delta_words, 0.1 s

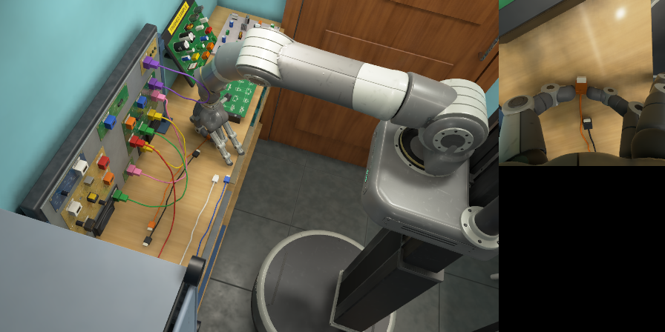R -8 1144 874, 2 100 -2, 75 -3 -66, 15, tips 0 -22 156, 30 121 160, 0 17 160, -30 123 158. Base. Camera 1946, 10 83 56, 99 -11 0

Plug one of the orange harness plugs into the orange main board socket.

R right 2 up 1 near 2 tipaway 0 close 15t500503499i500492506m500494497r500492506 B500500500
